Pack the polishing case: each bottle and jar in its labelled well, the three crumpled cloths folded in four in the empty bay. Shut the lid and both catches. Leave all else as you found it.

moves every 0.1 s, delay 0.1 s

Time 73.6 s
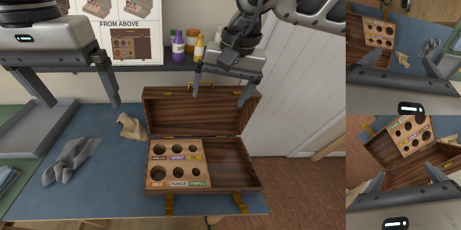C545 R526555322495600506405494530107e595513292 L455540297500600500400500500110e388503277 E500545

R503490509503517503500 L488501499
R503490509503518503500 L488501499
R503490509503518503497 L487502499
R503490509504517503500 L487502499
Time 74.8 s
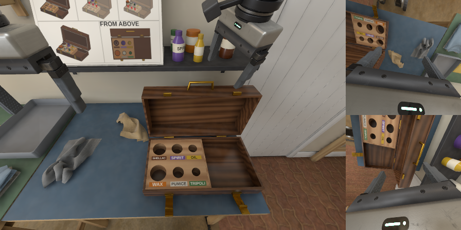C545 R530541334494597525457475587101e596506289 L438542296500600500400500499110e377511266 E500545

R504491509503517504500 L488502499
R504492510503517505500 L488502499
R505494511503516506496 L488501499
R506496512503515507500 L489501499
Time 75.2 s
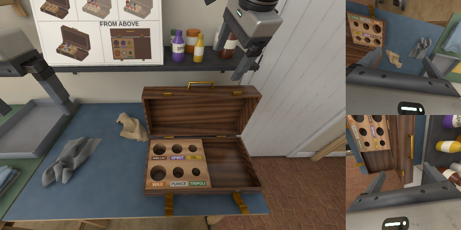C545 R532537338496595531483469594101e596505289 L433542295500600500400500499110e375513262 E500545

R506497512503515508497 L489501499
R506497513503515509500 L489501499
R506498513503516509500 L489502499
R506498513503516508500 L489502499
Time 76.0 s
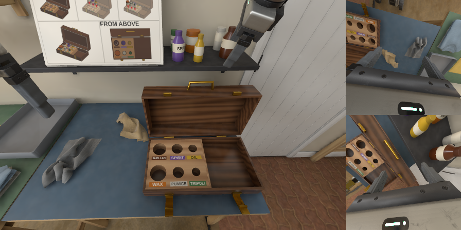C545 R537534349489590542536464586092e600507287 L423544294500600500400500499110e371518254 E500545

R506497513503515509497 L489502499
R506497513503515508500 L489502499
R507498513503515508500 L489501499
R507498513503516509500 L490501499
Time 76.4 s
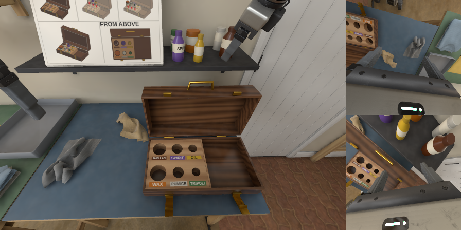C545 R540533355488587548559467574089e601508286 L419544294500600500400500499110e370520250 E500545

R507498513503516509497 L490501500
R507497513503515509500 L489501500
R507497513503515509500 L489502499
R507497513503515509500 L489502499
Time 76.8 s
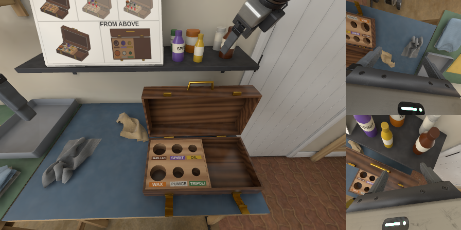C545 R543532361488583555579474556086e602509285 L414545294500600500400500499110e369521247 E500545

R507497512503515509497 L489501499
R507498512503515508500 L489501499
R507498513503515508500 L490501499
R507498513503515509500e498501502 L489501499e499499491
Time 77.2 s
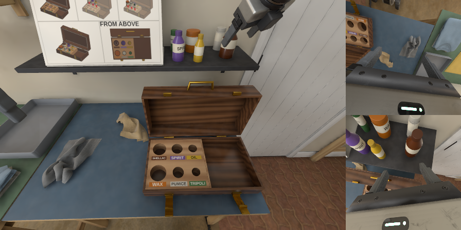C545 R546531366491579561592484534083e602510286 L409545293500600500400500499110e368523244 E500545

R507498513502515509497e498498501 L489501499e500498490
R507499513502514508500e496499503 L490501499e499499492
R505501515502512506500 L491502500e500501494
R503505517502508504500 L493501500e501501496
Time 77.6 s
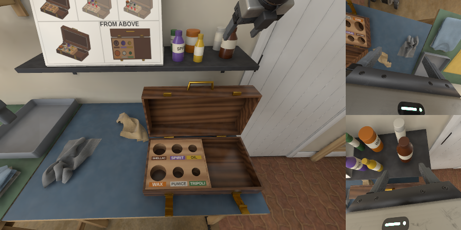C545 R549530372495576565599496512080e600510287 L405546293500600500400500499110e368523240 E500545

R502508518501504502500 L495500500e501500497
R501510520501502501500 L497500499e501499498
R500512521 L497500499e501499498
R499513521 L497500500500499500500e501499499
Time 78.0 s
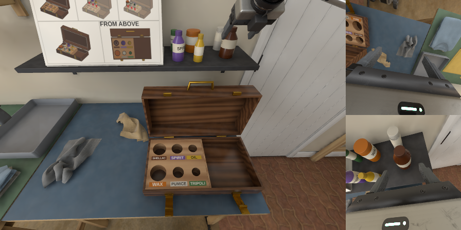C545 R550533380498574567600500504080e597511290 L402546293500600500400500499110e367524238 E500545

R499512520500500500500 L497500500e501499498
R500511518 L498500500
R500509516 L498500500
R499507511
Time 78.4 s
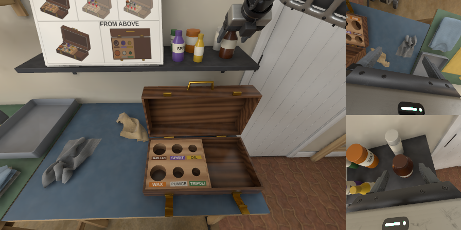C545 R550539389498574567600500504080e592513294 L401546293500600500400500498110e367523237 E500545

R499504507 L499500501
hold
hold
hold
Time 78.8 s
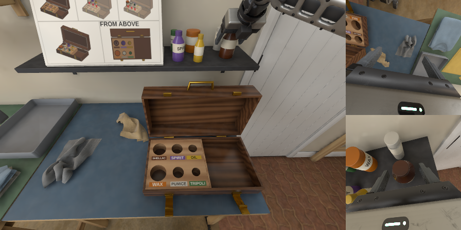C545 R550541392498574567600500504080e589515296 L401546293500600500400500498110e367523237 E500545

hold
R501500500500500500495
hold
R500500500
R500500500500500500495
hold
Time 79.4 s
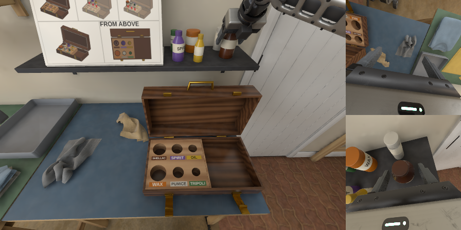C545 R550541392498574567600500504075e590515296 L401546293500600500400500498110e367523237 E500545

R500500500500500500495
hold
R500500500500500500495
hold
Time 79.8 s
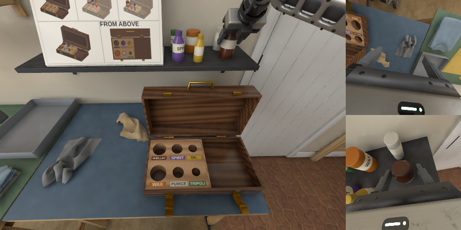C545 R550541392498574567600500504065e590515296 L401546293500600500400500498110e367523237 E500545

R500500500500500500495
hold
R500500500500500500495
hold
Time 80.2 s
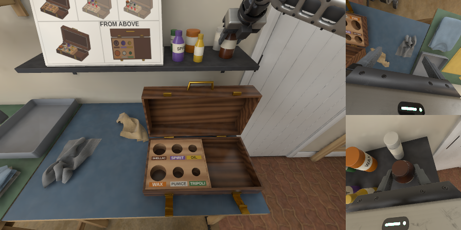C545 R550541392498574567600500504055e590515296 L401546293500600500400500498110e367523237 E500545

R500500500500500500495
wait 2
R500498500
R499496499
R499492496
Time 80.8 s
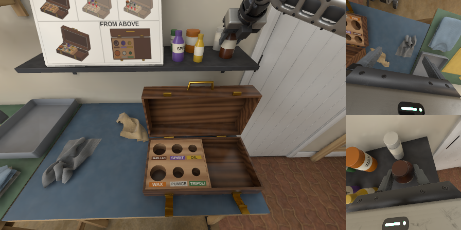C545 R550541392498574567600500504052e590515296 L401546293500600500400500498110e367523237 E500545

R498489491500499500500
R497488484500498500500 L500500499
R494489476500496500500
R493491468500495500500
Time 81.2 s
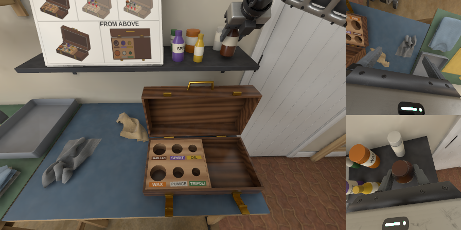C545 R549536387496574567600500506052e592513294 L401546293500600500400500498110e367523237 E500545

R491493462500494500500
R488495460500494500500
R486497460500493500500
R482499462500492500500
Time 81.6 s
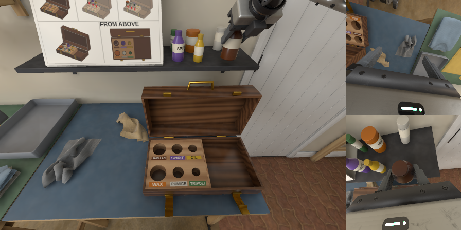C545 R544534371490574566599500515052e600512288 L401546293500600500400500498110e367524237 E500545

R480500462500491500500e512499488
R478501463500490501500e509498490
R476503464499489500500e507500493
R475503464499489500500e504499495
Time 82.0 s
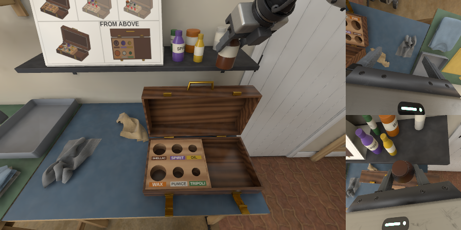C545 R536534354481574565596500529052e605512283 L401546293500600500400500498110e367524237 E500545

R476504464500489500500e504499495
R476504464500489500500
R475505466500490500500
R475509470500490500500
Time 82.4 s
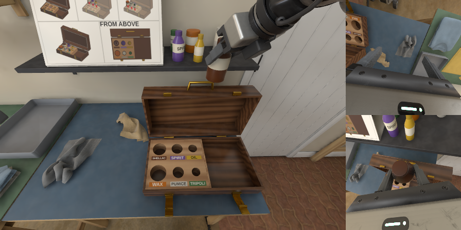C545 R525536339471574560590500544052e607512281 L401546293500600500400500498110e367524237 E500545

R475515476500489500500
R475522483500489501500
R475529489499489500500
R475532492499489500500
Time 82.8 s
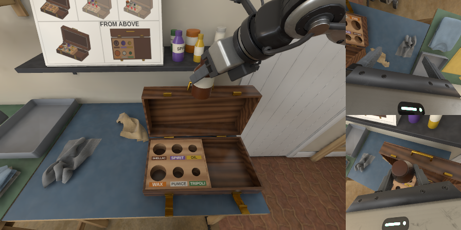C545 R514544329461574555582500558052e606514283 L401546293500600500400500498110e367524237 E500545

R474533494500489500500e489512513
R475534495500490500500e489513513
R476534495500490500500e488516513
R476534496500491500500e485518514
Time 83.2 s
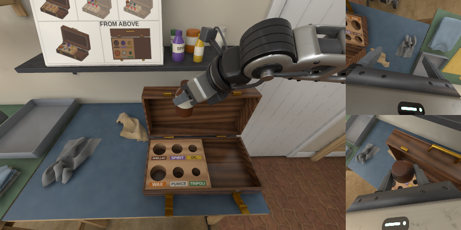C545 R503559326453575547571500570052e601520289 L401546293500600500400500498110e367523237 E500545

R476533497500493500500e484517514
R477534498500496501500e482520514
R478535500500498501500e481521512
R478535501
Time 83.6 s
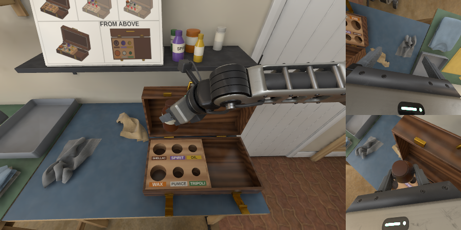C545 R492575325449574543565501576052e593529295 L401546293500600500400500498110e367524237 E500545

R479535502
R481533502
R485531501
R490529501e486517503
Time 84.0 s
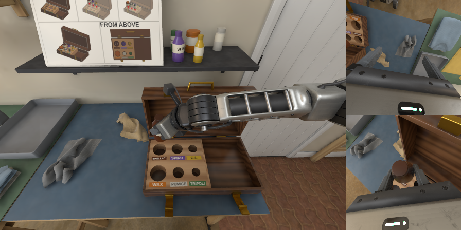C545 R483591326448574543564501577052e584539300 L401547293500600500400500498110e367524237 E500545

R494527501
R497525500
R499523499
R500521499
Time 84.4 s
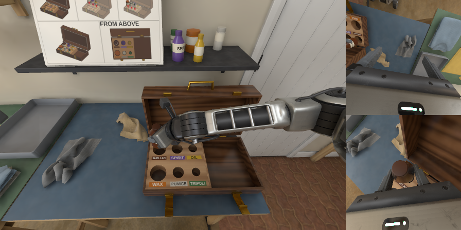C545 R481602327448574543564501576052e580547300 L401546293500600500400500498110e367523237 E500545

R500518499
R501512500
R501507500
hold
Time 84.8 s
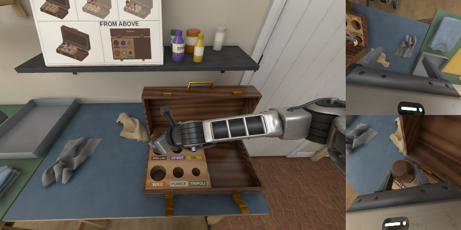C545 R481609326448574543564501577052e579552299 L401546293500600500400500498110e367524237 E500545

R500500500
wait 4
R500500500
R500502500
R501504500501499499500
